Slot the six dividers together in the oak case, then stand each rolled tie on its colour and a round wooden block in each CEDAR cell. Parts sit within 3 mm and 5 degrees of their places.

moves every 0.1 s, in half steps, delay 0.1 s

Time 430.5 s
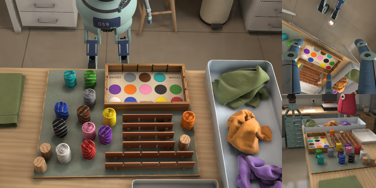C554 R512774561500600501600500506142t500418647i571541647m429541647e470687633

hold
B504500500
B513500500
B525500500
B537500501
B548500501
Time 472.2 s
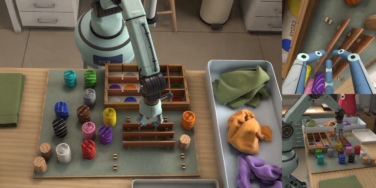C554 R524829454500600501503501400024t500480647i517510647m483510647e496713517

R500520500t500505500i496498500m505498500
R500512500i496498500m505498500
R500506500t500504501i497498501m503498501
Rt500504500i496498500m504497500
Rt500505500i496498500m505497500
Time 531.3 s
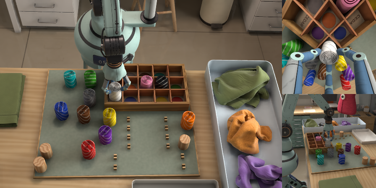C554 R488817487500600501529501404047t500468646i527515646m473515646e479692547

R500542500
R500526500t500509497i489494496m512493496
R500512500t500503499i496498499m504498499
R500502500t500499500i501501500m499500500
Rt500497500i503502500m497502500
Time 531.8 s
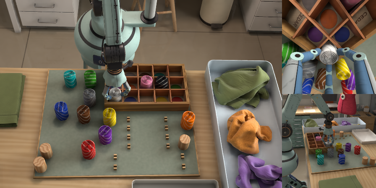C554 R488824488500600501529501404049t500467646i528516646m472516646e479694542

hold
Rt500498500
hold
Ri501500500
Rt500499500m499501500
hold
Ri501501500
R500498500
R497484499i501501501
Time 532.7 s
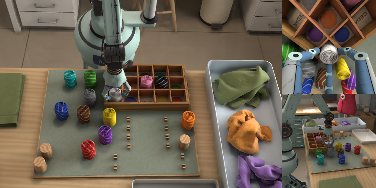C554 R488824487500600501529501404056t500464646i531518646m469518646e479694542

R494468496t500497501i503502501m497502501
R476454485t500497500
R455450472t500497500m497501500
R435462456
R421480444
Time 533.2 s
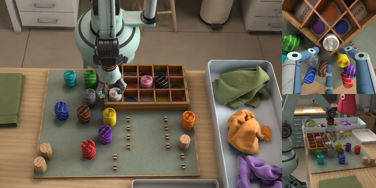C554 R480813481501600501529500404062t500461646i534520647m466520647e477692546

R411494438
R414502442
R425512449
R440522458499500503500
R465528476
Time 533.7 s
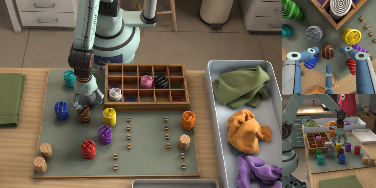C554 R458815467501600501529501404063t500461646i534520647m466519646e471698534

R487524492
R498514501
hold
hold
hold
hold
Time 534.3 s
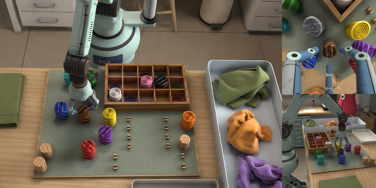C554 R457818466500600501529501404063t500461646i534520647m466519646e470699531

R501518497
R501536497500502500500i499499500m501500500
R501538497t500504499i494496498m505497499
R502530499t500504500i496497500m504498500
R501518502t500510500i496497500m508495500
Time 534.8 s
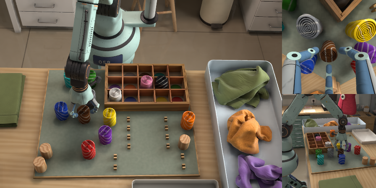C554 R457825465500600501529501404056t500463646i530517646m469518646e470702527

R500508500t500504501i497498501m503498501
R500502500t500504500i496498500m504498500
Ri497499499
Rt500507498i491495497m509495497
Rt500512496i486492494m516491494
Rt500513495i485491493m517490493
Ri485491494m516490494
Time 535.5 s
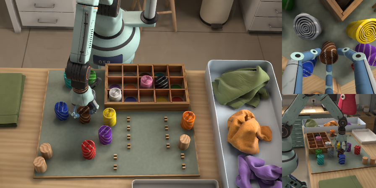C554 R457826466500600501529501404047t500468646i526515646m473516646e469702526

Rm515490494
Rt500512496i486492495
R500498500
R500482500
R501462502
R507438508
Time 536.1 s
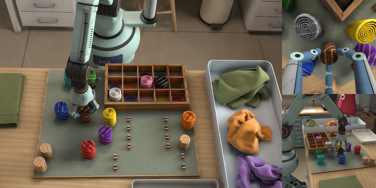C554 R457824465500600501529501404047t500468646i526515646m472516646e470701529

R518422517
R538420532500502500500
R555432547500504500500
R568452560
R574472567502502499500
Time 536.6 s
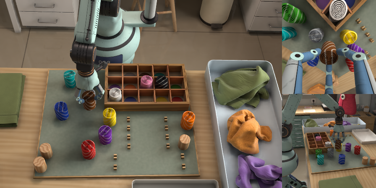C554 R467805474500600500527500404047t500468646i526515646m472516646e475692548

R576486568502502499500
R579496569502504499500
R582500570
R580500571501502497500
R579500569501502497500i487491495m515489494
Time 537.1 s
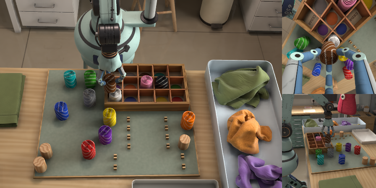C554 R488802493499600500525500403047t500468646i526515646m472516646e476688564

R579500569501504497500
R582500570
R582502570501502497500
R579504569502502499500
R576508566
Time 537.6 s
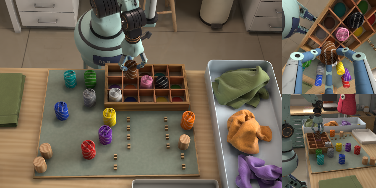C554 R509802512499600500522500403047t500468646i526515646m472516646e472687571

R564522555501502497500
R546536540
R526534521
R509524508
R501512502
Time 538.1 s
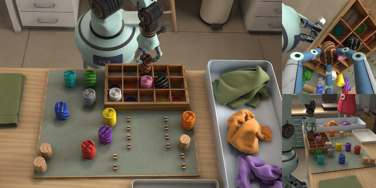C554 R521809523499600500521500402047t500468646i526515646m472516646e474687566

R500504500
hold
hold
hold
R499522498
R501544497502500499500
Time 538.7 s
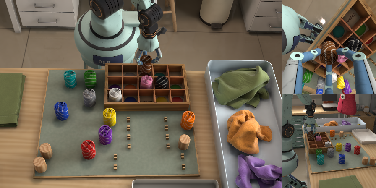C554 R521810523500600500521500402047t500468646i526515646m472516646e475687565

R501556497
R500556500
R500542500
R500526500t500510497i491493496m511491495
Rt500503499i497498499m504497499
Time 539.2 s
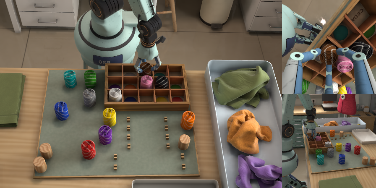C554 R521823523500600501521501402047t500468646i526515646m472516646e484690555

Rt500499500i501501500m499501500
R500500500t500497500i503502500m497502500
hold
Ri501501500
Ri501501500
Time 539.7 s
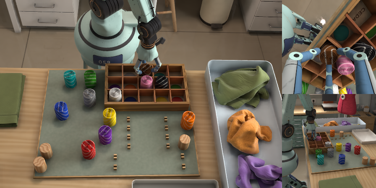C554 R521824523500600501521501402053t500465646i529517646m470517646e484690555

Ri502501500
Rt500499500m499501500
Ri502501501
hold
R500498500
R500490500
R500478500
R500468500
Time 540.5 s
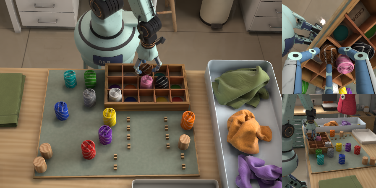C554 R521822523500600501521501402057t500464646i532518647m469518646e482689557

R500462500
R500466500
R500474500
R500486500
hold
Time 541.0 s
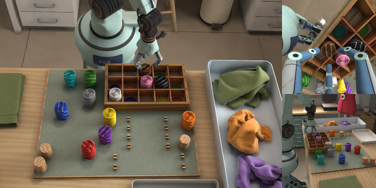C554 R521814523500600501521501402057t500464646i532518647m469518646e477688563

hold
hold
B496495500
B490487500
R495498504 B484479500
B481474500
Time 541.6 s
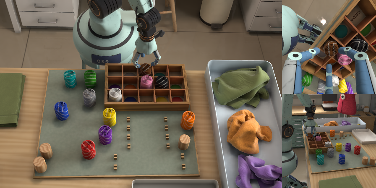C554 R516814526500600501521501402057t500464646i532518647m469518646e472688566

B479471500
B479472500
B481475499
B486482499
B493490500
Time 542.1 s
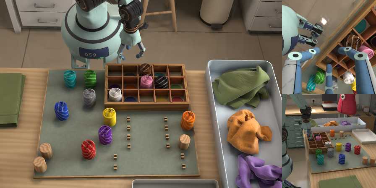C554 R501814536500600501521501402057t500464646i532518647m469518646e457688576

hold
hold
hold
hold
hold
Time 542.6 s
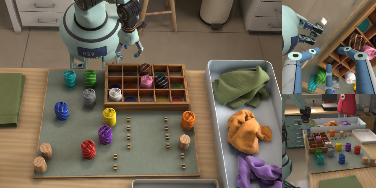C554 R501814536500600501521501402057t500464646i532518647m469518646e457688576

hold
hold
R485490492t500497501i503502500m497501501
R465482482500498500500
R441486467500496500500
R420496454500496500500i501501500m499501500
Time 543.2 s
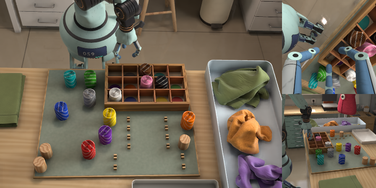C554 R496812533500600501522501403061t500461647i534519647m467519647e454687579

R408500450498496501500
R406500450499494503500
R408500450499494503500
R408504448499494503500
R418514455
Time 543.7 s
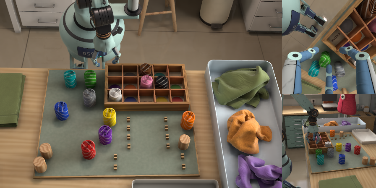C554 R471811520501600501527501404063t500461647i534520647m466520647e456687578

R434526465499496503500
R462530479
R487526492
R497516499
hold
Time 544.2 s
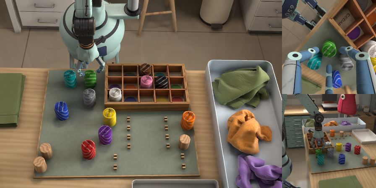C554 R460818513501600501529501404063t500461647i534520647m466520647e456689570

R500500500
hold
hold
R501518497
R501536497498500501500t500502500i499499500m501499500
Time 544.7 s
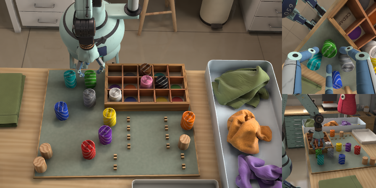C554 R460819513500600501529501404063t500461647i534520647m466520647e456689568

R501538497i498499500
R502530499t500506500i495497500m505497500
R501518502t500506500
Rt500506500i495497500m505497500
Rt500505500i495497500m505497500
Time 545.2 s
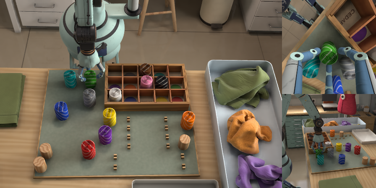C554 R460826513500600500529500404052t500467647i530517647m470517647e457691562

R500500500t500502499i499499499m501499499
Rt500506498i494496498m507495498
Rt500511496i488493495m514492495
Rt500514495i484491494m518489493
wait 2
R500482500
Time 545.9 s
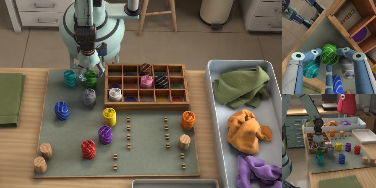C554 R460826513500600500529500404047t500470646i527516646m472517646e457691562

R502460499
R506432500
R516414499
R539412498500498500500
R562422497502496499500
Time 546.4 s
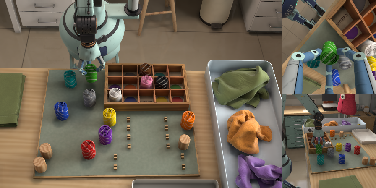C554 R463810513500600500529500404047t500470646i527516646m472517646e456687578

R582442495
R596462492502498499500
R604480492
R606494491499498498500
R609500492499496498500
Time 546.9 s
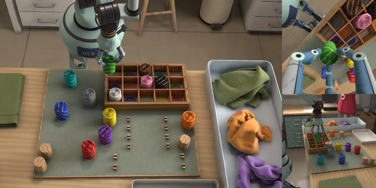C554 R487798511499600500531501405047t500470646i527516646m472517646e456688576

R609502492
R611504492501496497500
R609504492
R611502492499498498500
R611502492499498498500
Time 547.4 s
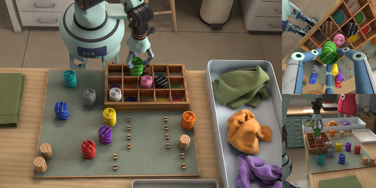C554 R517798509499600500534501406047t500470646i527516646m472517646e468692564

R609504492501496497500
R609506492
R606512491499498498500
R601522493499498498500
R582540495499498498500
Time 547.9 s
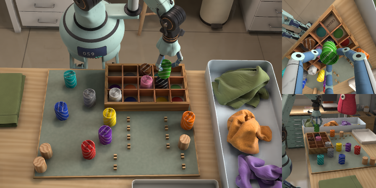C554 R546800507499600500537501407047t500470646i527516646m472517646e486700554

R555554495
R528546497i484492494m516489493
R508530499
R500514500
hold
